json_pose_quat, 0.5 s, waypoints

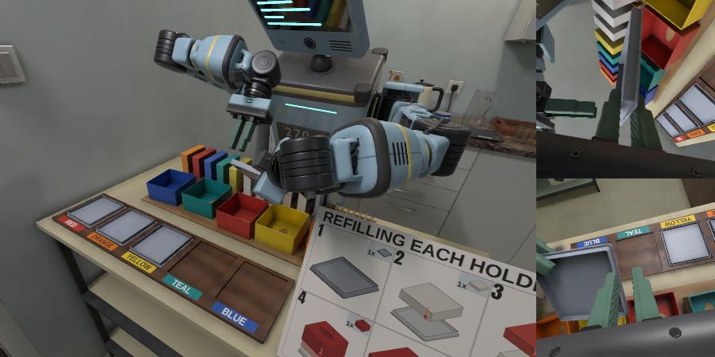R 464 -72 1105, 64 1 -77, 0 -100 -1, 16. L 519 32 1078, -58 -62 -53, 73 -10 -68, 12. Base. Camera 948 252 1339, -78 -38 -49, -47 88 5
{"right": {"position": [0.464, -0.072, 1.105], "rotation": [0.004, -0.940, 0.001, -0.342], "gripper": 0.016}, "left": {"position": [0.519, 0.032, 1.078], "rotation": [0.029, -0.563, -0.669, 0.485], "gripper": 0.012}, "base": [0.000, 0.000, 0.000]}

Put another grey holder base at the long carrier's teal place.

{"right": {"position": [0.477, -0.063, 1.092], "rotation": [0.004, -0.925, 0.001, -0.381]}, "left": {"position": [0.537, 0.024, 1.078], "rotation": [0.028, -0.521, -0.703, 0.484], "gripper": 0.008}}
